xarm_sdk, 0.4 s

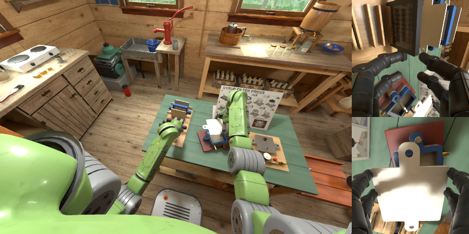R 593 -173 159, 1 0 -100, -96 -30 -1, 114, tips 19 -65 148, 18 64 148, -18 65 148, -18 -65 149. L 518 100 171, 66 -6 -75, 75 -5 66, 24, tips 19 20 146, 18 -20 146, -18 -20 146, -18 20 147. Base. Camera 103 18 833, 58 14 -80, 24 -97 0
right.set_servo_cartesian([592.5, -173.1, 158.9, -179.5, 0.0, -72.8])
right.set_gripper_position(767)
right.move_thumb(18.5, -65.3, 148.2)
right.move_index(18.4, 64.4, 148.1)
right.move_middle(-18.4, 64.6, 148.3)
right.move_ring(-18.4, -65.0, 148.5)
left.set_servo_cartesian([517.7, 100.5, 171.4, 138.4, 0.9, 85.5])
left.set_gripper_position(163)
left.move_thumb(18.5, 20.0, 146.4)
left.move_index(18.4, -20.2, 146.3)
left.move_middle(-18.4, -20.5, 146.1)
left.move_ring(-18.4, 19.9, 146.7)
base.move(0.0, 0.0, 0.0)

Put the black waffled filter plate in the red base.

right.set_servo_cartesian([577.5, -194.5, 149.1, -180.1, 0.2, -65.6])
right.set_gripper_position(666)
right.move_thumb(18.5, -41.9, 150.7)
right.move_index(18.4, 26.9, 150.1)
right.move_middle(-18.4, 27.7, 150.1)
right.move_ring(-18.4, -28.4, 151.0)
left.set_servo_cartesian([563.5, 157.9, 156.4, 169.8, 0.3, 86.3])
left.set_gripper_position(165)
left.move_index(18.4, -21.1, 146.2)
left.move_middle(-18.4, -20.6, 146.2)
left.move_ring(-18.4, 20.4, 146.6)
base.move(-0.1, 0.0, 0.0)
